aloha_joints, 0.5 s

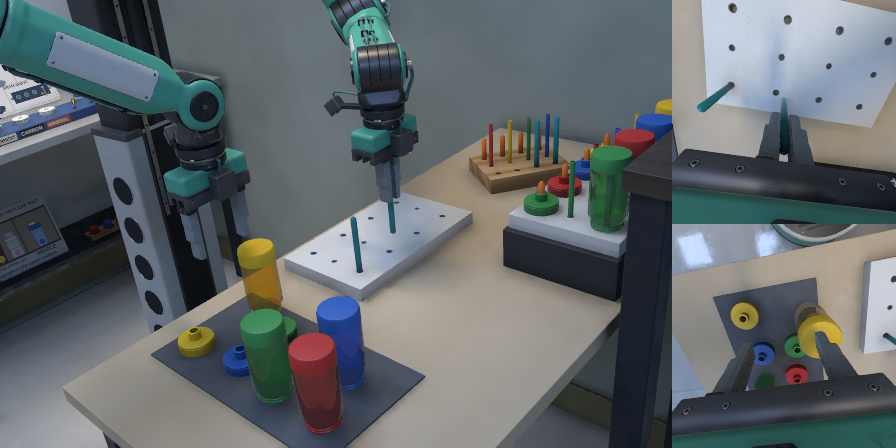R joints 70 51 -120 112 -125 55 -100, 414 -271 154, 1 0 -100, 8 100 0, 70. L joints 28 7 -54 81 27 -93 45, 519 6 129, 0 0 -100, 8 100 0, 9. Torso joints 925. Base. Camera 1153 -837 626, -60 66 -46, 78 62 -11
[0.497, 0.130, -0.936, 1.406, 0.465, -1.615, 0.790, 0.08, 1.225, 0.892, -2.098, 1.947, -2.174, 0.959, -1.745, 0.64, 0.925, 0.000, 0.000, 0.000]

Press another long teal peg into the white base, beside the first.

[0.495, 0.100, -0.948, 1.365, 0.448, -1.589, 0.795, 0.00, 1.225, 0.892, -2.098, 1.947, -2.174, 0.958, -1.745, 0.64, 0.925, 0.000, 0.000, 0.000]
